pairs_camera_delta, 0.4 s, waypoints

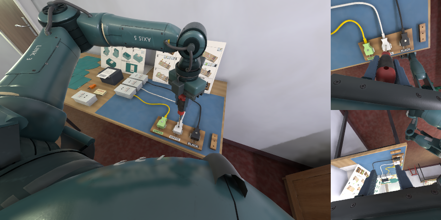R 497 24 293, -61 29 74, -39 70 -60, 44. L 63 -20 408, 1 65 76, 64 58 -51, 33. Base. Head 23 49. Camera 481, 0 -66 -75

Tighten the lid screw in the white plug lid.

R: position x=-1 y=+0 z=+0 rotation rx=-0.3 ry=-0.4 rz=+0.2 | L: position x=+0 y=-3 z=-3 rotation rx=+0.1 ry=-11.3 rz=-13.5 grip=-32 | base forward=+0 left=+0 turn_left=+0.0 | head pan=-0.1 tilt=+0.0
